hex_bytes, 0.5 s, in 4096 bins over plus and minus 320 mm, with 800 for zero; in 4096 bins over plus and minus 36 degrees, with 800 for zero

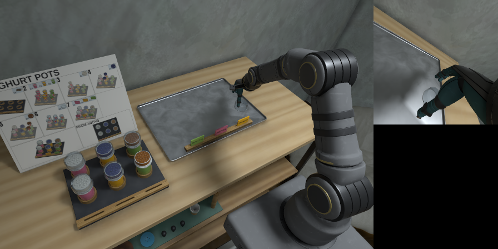R 240 654 774, -4 100 -1, -3 0 100, 78, tips 13 -6 104, 17 85 105, 4 85 105. Base. Camera 738, 4 73 68, 100 -5 0

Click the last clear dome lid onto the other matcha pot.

75B8858B98017B082006C800800800800800800800800800800800800
